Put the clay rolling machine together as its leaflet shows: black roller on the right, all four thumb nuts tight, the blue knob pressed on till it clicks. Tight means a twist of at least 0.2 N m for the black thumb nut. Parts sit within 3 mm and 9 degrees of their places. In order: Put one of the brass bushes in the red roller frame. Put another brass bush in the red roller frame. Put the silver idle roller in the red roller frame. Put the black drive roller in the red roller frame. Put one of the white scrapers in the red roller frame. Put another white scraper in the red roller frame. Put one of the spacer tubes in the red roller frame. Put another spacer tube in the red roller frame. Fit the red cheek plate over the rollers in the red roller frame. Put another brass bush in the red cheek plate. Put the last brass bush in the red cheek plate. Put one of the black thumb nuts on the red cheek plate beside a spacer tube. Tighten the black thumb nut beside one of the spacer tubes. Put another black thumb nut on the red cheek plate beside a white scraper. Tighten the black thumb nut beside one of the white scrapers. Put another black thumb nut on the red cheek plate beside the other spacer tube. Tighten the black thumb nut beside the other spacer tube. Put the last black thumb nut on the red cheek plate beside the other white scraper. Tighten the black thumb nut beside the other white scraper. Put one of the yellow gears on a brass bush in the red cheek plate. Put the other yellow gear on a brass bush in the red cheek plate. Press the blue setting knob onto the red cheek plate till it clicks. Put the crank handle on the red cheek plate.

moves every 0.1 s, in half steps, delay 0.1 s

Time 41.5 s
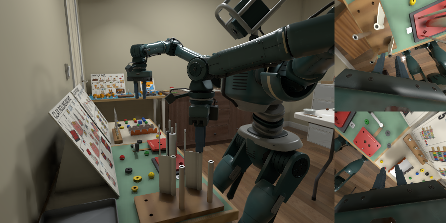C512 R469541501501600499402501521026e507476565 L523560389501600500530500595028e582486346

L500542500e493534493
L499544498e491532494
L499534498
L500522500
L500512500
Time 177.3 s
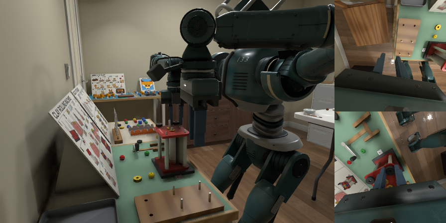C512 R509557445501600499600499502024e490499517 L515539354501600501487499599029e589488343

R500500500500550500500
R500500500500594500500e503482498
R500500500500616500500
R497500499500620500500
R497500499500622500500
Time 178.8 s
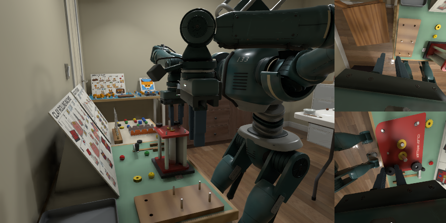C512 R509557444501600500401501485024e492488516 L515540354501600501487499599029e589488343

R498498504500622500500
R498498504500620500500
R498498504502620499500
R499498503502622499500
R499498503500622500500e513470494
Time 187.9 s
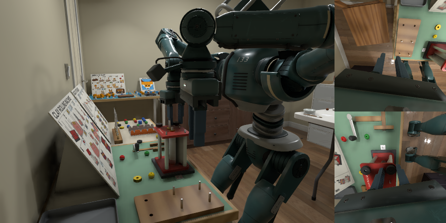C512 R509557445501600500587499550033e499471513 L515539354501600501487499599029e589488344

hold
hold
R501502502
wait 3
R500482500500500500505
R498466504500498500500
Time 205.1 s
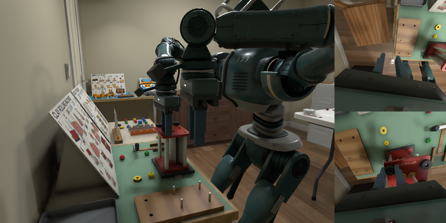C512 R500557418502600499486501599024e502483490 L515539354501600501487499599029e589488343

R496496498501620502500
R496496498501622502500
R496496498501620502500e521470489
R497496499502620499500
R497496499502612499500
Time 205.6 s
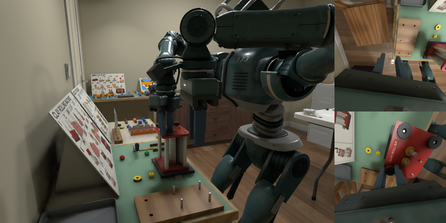C512 R500557418502600499582499558024e507477488 L515539354501600501487499599029e589488343

R497496499500572500500
R497496499500526500500
hold
hold
R497496499500500500510
R497496499500500500509
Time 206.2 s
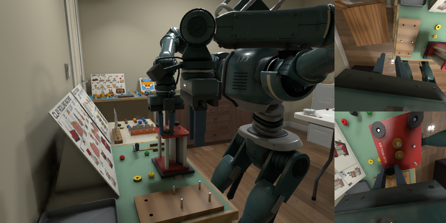C512 R500557418502600499596498529024e508475487 L515539354501600501487499599029e589488343

hold
hold
R500500500500474500500
R500500500500426500500
R500502500500392500500
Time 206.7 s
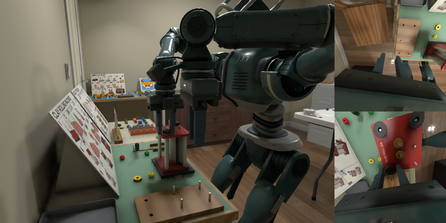C512 R500557418502600499591499542033e507476488 L515539354501600501487499599029e589488343

R500502500500382500500
R500500500498380501500
R501500502498380501500
R503502501500380500500
R500500500500380500500
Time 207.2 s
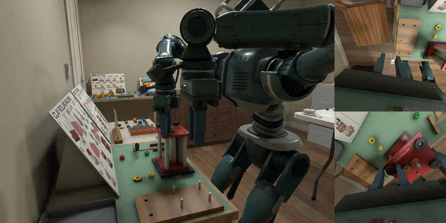C512 R500557418502600499505501600033e503483490 L515539354501600501487499599029e589488343

R500500500498380501500
R500500500498382501500
R500500500498382501500
R500502500500380500500e495514503
R500500500500378500500
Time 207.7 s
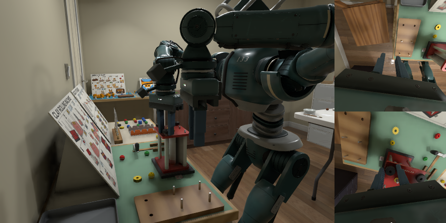C512 R500557418502600499413502550033e500488492 L515539354501600501487499599029e589488343

R500500500500382500500
R500500500498380501500
R500500500498380501500
R500500500500380500500
R500500500500380500500
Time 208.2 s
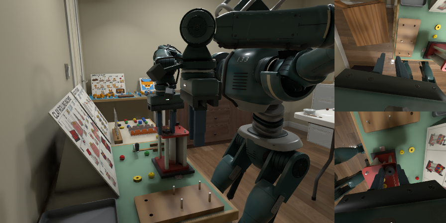C512 R500557418501600499417501445033e498493492 L515539354501600501487499599029e589488343

R500502500499380498500
R500500500500380500500
R500500500500382500500
R502500499498380501500
R500500500497380499500e497508499
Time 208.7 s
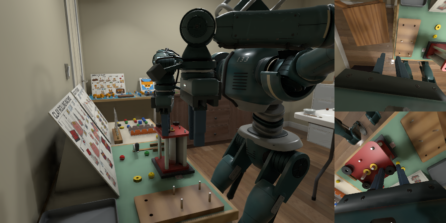C512 R500557418502600500512499401033e497497493 L515539354501600501487499599029e589488343

R500500500500382500500
R500500500500380500500
R502502499500380500500
R500500500500406500500
R500500500500454500500
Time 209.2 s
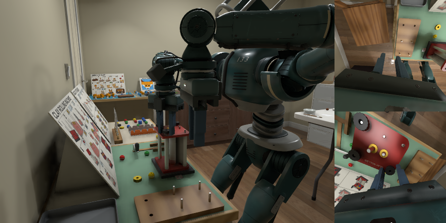C512 R500557418502600500593498464033e497499492 L515539354501600501487499599029e589488343

hold
hold
R500500500500500500500
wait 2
R500500500500500500467
hold
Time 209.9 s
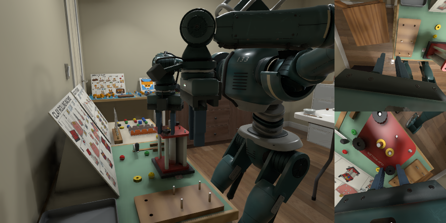C512 R500557418502600500597498475033e497499492 L515539354501600501487499599029e589488343

hold
hold
R500500500500528500500
R500500500500574500500
R500500500500606500500
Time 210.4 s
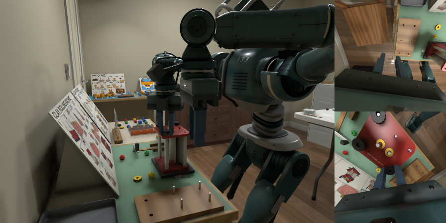C512 R500557418502600500592498461024e497499493 L515539354501600501487499599029e589488343

R500500500500618500500e503482501
R500500500502618499500
R500500500502622499500
R500500500502622499500
R500500500501620502500
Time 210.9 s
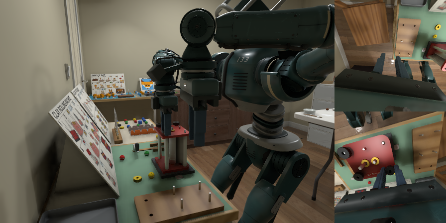C512 R499557418502600499508499400024e498495493 L515539354501600501487499599029e589488344

R500500500503620501500
R502500499502618499500
R501500497502620499500
R501498497502620499500
R501498497500620500500e507480496
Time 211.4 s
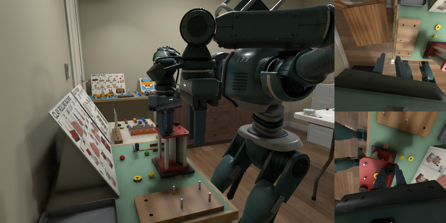C512 R500557418502600499415501447024e499492492 L515539354501600501487499599029e589488344

R499498498500620500500
R499498498500622500500
R498498497502620499500
R498498497502620499500
R498498497500620500500e510476493
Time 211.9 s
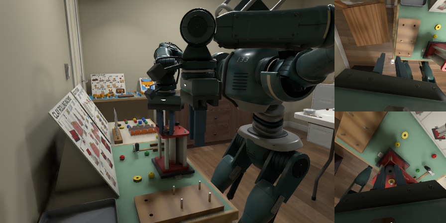C512 R500557418502600500414502552024e500488491 L515539354501600501487499599029e589488344

R498498497500620500500
R496498498500622500500
R496498498501620502500
R496498498501620502500
R496498498501618502500
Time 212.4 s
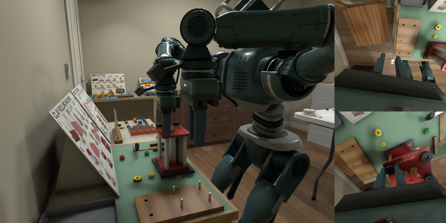C512 R500557418502600499507500600024e503482490 L515539354501600501487499599029e589488343

R496496498500620500500
R496496498502620499500e523472487
R497496499502620499500
R497496499501594502500
R497496499501548502500
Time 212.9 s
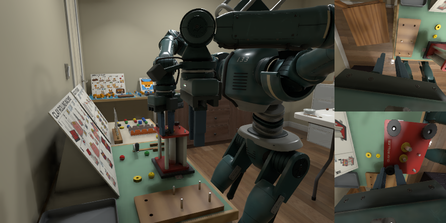C512 R500557418502600499591499540024e508475488 L515539354501600501487499599029e589488343

hold
R497496499500502500500
hold
R497496499500500500510
R497496499500498500509
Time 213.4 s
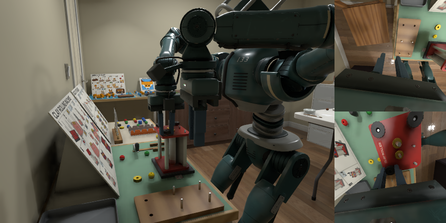C512 R500557418502600499596499529028e508475487 L515539354501600501487499599029e589488344

hold
hold
R500502500500474500500
R500500500500428500500
R500500500500394500500
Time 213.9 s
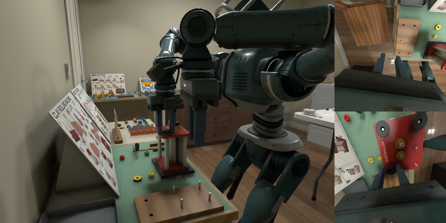C512 R500557418502600499586499551033e507476488 L515539354501600501487499599029e589488343

R501502502500382500500
R501502502500380500500
R500500500498380501500
R500500500498380501500
R500500500498378501500
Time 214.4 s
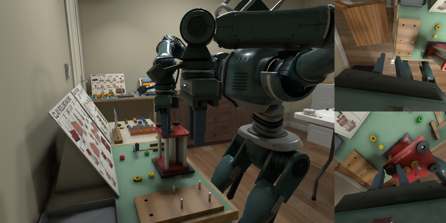C512 R500557418502600499494501600033e502483490 L515539354501600501487499599029e589488343

R500500500500380500500
R500500500500380500500
R500500500500380500500
R500502500498380501500
R500500500498380501500
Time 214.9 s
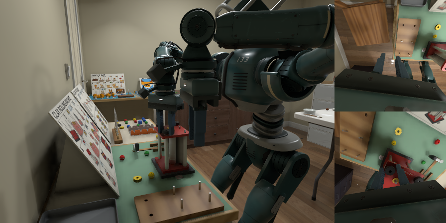C512 R499557418502600499408502540033e500489492 L515539354501600501487499599029e589488343

R501500502500378500500e495512503
R500500500500380500500
R500502500498380501500
R500502500500380500500
R500500500500382500500
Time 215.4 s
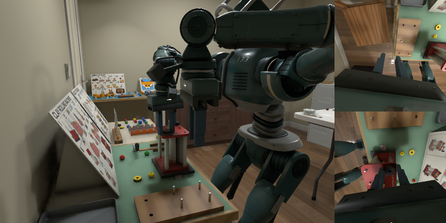C512 R499557418501600499423501436033e498493492 L515539354501600501487499599029e589488343

R502500499499380498500
R500500500499380498500
R500500500498380501500
R500500500498380501500
R500500500500380500500
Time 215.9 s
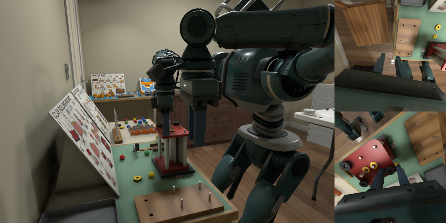C512 R500557418502600499523499403033e497497493 L515539354501600501487499599029e589488343

R500500500500380500500
R502500499500380500500e501500502
R500500500498382501500
R500500500498406501500
R500500500500452500500
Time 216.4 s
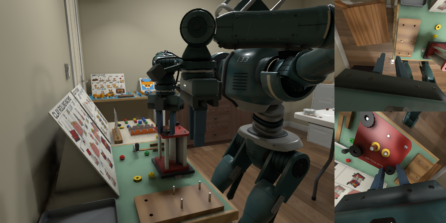C512 R500557418502600499595498470033e497498493 L515539354501600501487499599029e589488343

R500500500
hold
hold
R500500500500500500467
hold
hold
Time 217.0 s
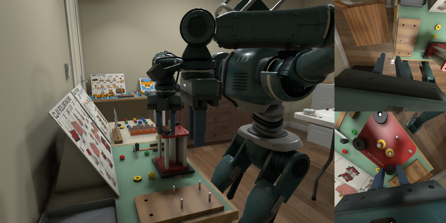C512 R500557418502600499597498476027e497498493 L515539354501600501487499599029e589488343

hold
hold
hold
R500500500500528500500
R500500500500574500500
R500500500500608500500
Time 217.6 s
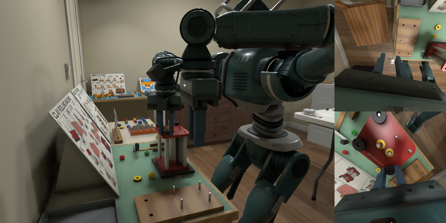C512 R500557418502600499592498461024e497498493 L515539354501600501487499599029e589488344

R500500500502618499500
R500500500502620499500
R500500500502620499500
R500500500502620499500
R500500500502620499500
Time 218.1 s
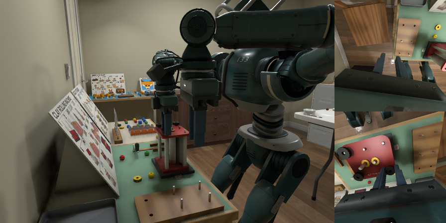C512 R500557418502600499510499400024e497496493 L515539354501600501487499599029e589488344

R499500498503622501500e507480496
R499500498503622501500
R499498498502620499500
R499498498502620499500
R499498498502620499500
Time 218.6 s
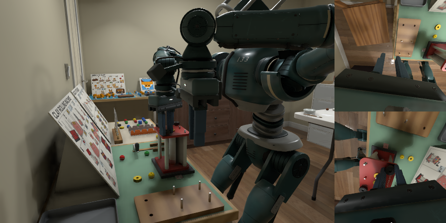C512 R500557418502600499415501447024e499492492 L515539354501600501487499599029e589488343

R499498498500620500500
R499498498500620500500
R499498498500620500500
R499498498502622499500e510478493
R499498498502622499500
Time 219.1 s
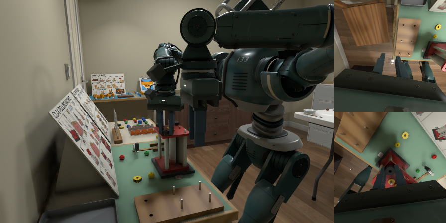C512 R500557418502600499414502551024e500488492 L515539354501600501487499599029e589488343

R499498498500620500500
R499498498500620500500
R499498498500620500500
R499498498500620500500
R499496498502620499500e518472488
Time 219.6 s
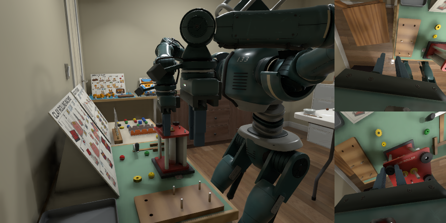C512 R500557418502600499507501600024e503482491 L515539354501600501487499599029e589488343

R497496499502622499500
R497496499503620501500
R497496499503620501500
R499496498500594500500
R499496498500548500500
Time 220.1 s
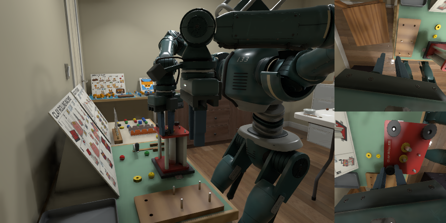C512 R500557418502600499592499540024e507476488 L515539354501600501487499599029e589488343

hold
hold
R499496498500498500510
R499496498500498500509
hold
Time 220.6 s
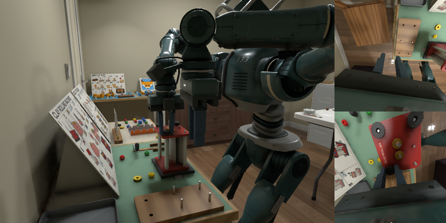C512 R500557418501600499596499529030e508475488 L515539354501600501487499599029e589488343

R500500500
R500500500500492500500
R500500500500450500500
R500502500500406500500
R498502501500384500500
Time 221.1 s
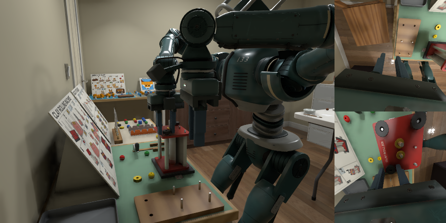C512 R500557418502600499586499551033e506478488 L515539354501600501487499599029e589488343

R500500500500378500500
R501500502500378500500
R501502502498378501500
R500502500498378501500
R500500500500378500500
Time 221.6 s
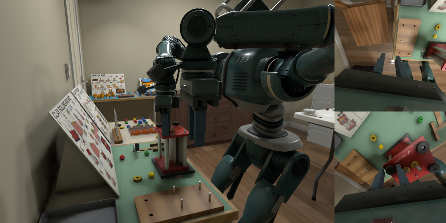C512 R500557418502600499492501600033e502484491 L515539354501600501487499599029e589488343

R500500500500378500500
R500500500500378500500
R500500500500378500500
R500500500498378501500
R500502500497378499500e493512504
